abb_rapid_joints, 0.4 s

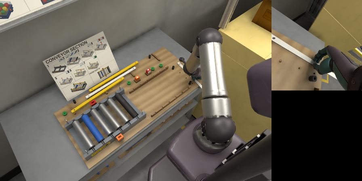R joints 37 69 -2 90 89 -31 -36, 419 -403 29, 0 -3 -100, -12 -99 3, 4, tips 16 39 122, 23 57 124, 6 59 124, -10 42 57, -22 42 52. Torso joints 878. Base. Camera 8 420 1130, 44 -33 -83, -61 -79 -1
MoveAbsJ [37.0,68.8,-1.8,89.6,89.3,-30.5,-35.8], vmax, fine, tool0;
g_MoveTo 4.5;
Set_thumb [15.6,38.7,122.3];
Set_index [23.0,57.3,123.6];
Set_middle [6.3,59.1,124.4];
Set_ring [-10.3,41.9,57.2];
Set_little [-21.6,41.5,52.0];
Set_torso [877.8];
Set_base [0.0,0.0,0.0];

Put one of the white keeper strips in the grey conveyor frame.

MoveAbsJ [37.3,65.9,-1.9,92.1,89.5,-30.6,-36.6], vmax, fine, tool0;
g_MoveTo 22.8;
Set_thumb [14.7,28.1,124.3];
Set_index [24.0,65.0,125.6];
Set_middle [6.3,65.6,125.3];
Set_ring [-10.4,40.4,64.5];
Set_little [-21.4,40.2,56.8];
Set_base [-0.2,0.2,0.0];
